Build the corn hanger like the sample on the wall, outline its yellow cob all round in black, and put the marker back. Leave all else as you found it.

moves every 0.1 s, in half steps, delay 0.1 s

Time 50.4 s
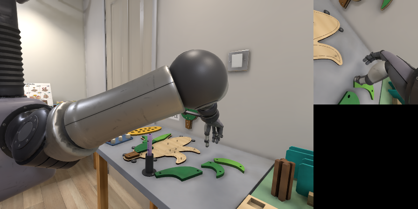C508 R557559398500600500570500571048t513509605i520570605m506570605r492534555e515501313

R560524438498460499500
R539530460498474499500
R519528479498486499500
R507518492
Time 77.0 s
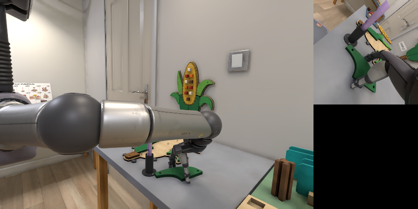C508 R520572368500600500460500591077t512494605i520584605m505584605r492534555e470518309

Ri500496500m500495500
Rt500503500i500496500m500495500
Rt500504500i500496500m500495500
Rt500504500i500496500m500495500
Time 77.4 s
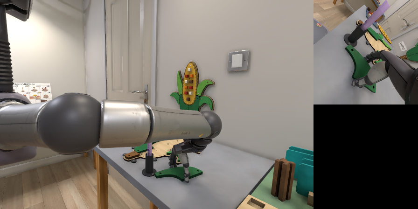C508 R520572368500600500460500591065t512500605i520577605m505577605r492534555e470518309

Rt500499500i500501500m500495500
Rt501500500i499500500m500500501
Rt501507500i500497500m500498500r500500499
Rt500515500i500493500m500496499r500500498
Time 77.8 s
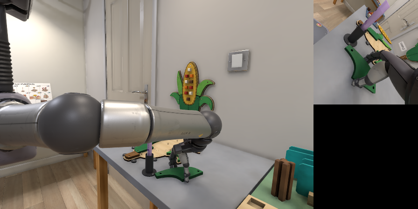C508 R520572368500600500460500591063t513500605i520577605m505574605r492534555e470518309

Rt500518500i500492500m500493499r500500497
Rt500516500i499492500m500492499
Rt501517499i499490500m500491499r500500498
Rr500500498
Rr500500498
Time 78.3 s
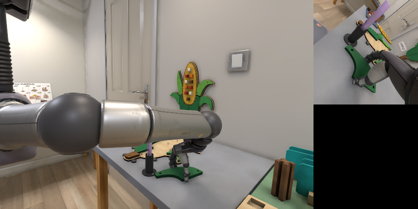C508 R520572368500600500460500591060t512503604i520575605m505574605r492534552e470518309

hold
Rt501517500r500500498
hold
R497496501
R497484501r500501498
R500468504500504500500
R507450516500518500500
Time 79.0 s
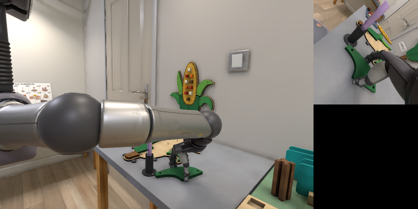C508 R520571368500600500460500591060t512502605i520575605m505574605r492534549e470518309

R516438529498538499500
R528446548497560501500i500491500r500501499e498486503
R537460560497574501500e502480513
R542478568497582501500e504474521
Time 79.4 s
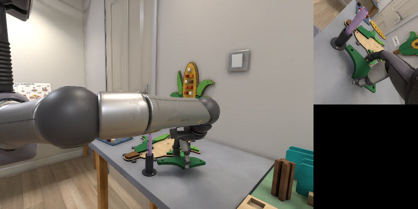C508 R522563372500600499477501597060t512502605i520575605m505574605r492535547e469516309

R542486568497584501500e506470526
R540492564497584501500e505462532
R536494562498584499500
R534494558498584499500
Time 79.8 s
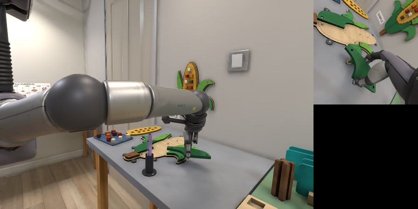C508 R530560383498600497525503597060t512502605i520575605m505574605r492536547e471511313

R532496557499586502500
R529494555499586502500
R520496557499586502500
R504494555499586502500e481430602
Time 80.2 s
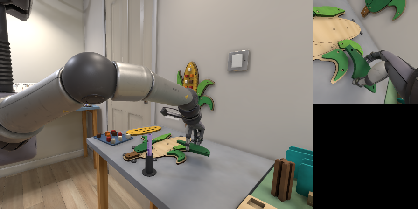C508 R536560393496600497569505573060t512502605i520575605m505574605r492536547e471500324

R483496550502586501500
R461498537501586503500
R446498522502586501500
R438498513501586503500
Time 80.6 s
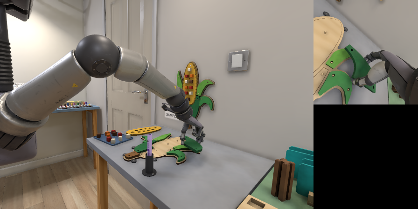C508 R534559401493600499595507531060t512502605i520575605m505574605r492536547e467488342

R434498507502586501500e447456578
R431500505501586503500
R427500503501586503500
R423500502501586503500
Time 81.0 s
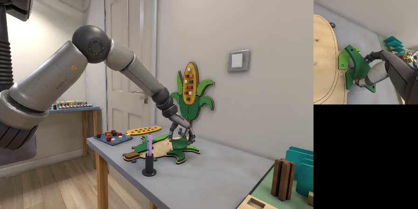C508 R524560403493600504598508481060t512502605i520575605m505574605r492536547e458479356

R417502504502584501500e458486554
R415506505502578501500
R419512505502570501500
R436522503502554501500
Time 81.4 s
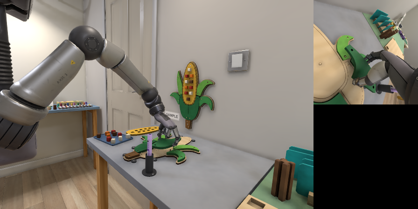C508 R510560404495600508577509437060t512502605i520575605m505574605r492536547e450476366

R457526503502536501500
R477522501502518501500
hold
hold
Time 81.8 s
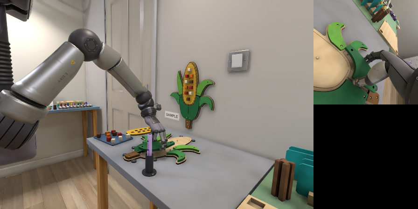C508 R502564405497599510558510419060t512502605i520575605m505574605r492536547e447477372

hold
R499498502
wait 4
R498504499499502502500
R498508499501502503500t502518499i498491500r499501500
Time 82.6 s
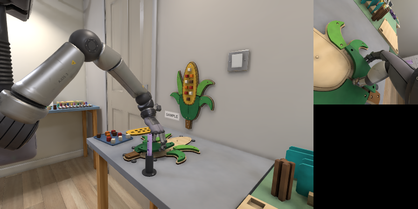C508 R502565405496599511558511419060t512502605i520575605m505574605r492536547e447477372

R498512499
R498512499502502501500
R498510499502502501500
R498508499
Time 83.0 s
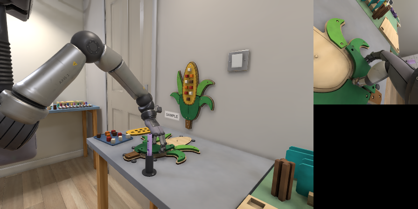C508 R502567405495599511556512418059t513503604i519575605m505574605r491536547e448478372

R500508500
R498508499
R497508501
R497508501t500517500i500491500
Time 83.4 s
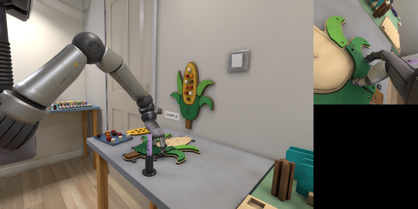C508 R502569405495599512556513418059t513503604i519575605m505574605r491536547e449478373

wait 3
Rt500511500i500495500m500495500
R500498500t500502500i500499500m500499500
Rt500499500i500501500m500501500
Rt500498500i500503500m500503500
